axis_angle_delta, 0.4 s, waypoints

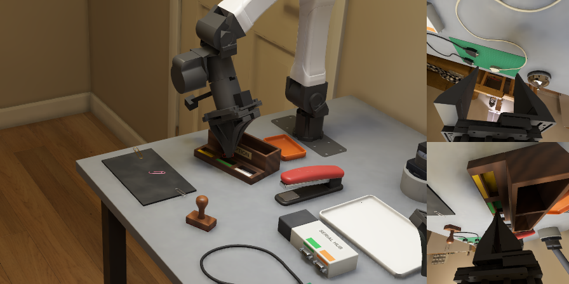R 302 -260 37, -9 47 -88, -97 -25 -3, 1. L 331 323 115, 47 -21 -86, 10 98 -18, 75. Camera 1022 785 730, -48 -74 -47, -85 53 4

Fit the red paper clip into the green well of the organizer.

right position: -0.2 0.0 -0.6; rotation: 0.02 0.99 0.12 1.6; gripper: 0.1
left position: 0.0 0.0 0.0
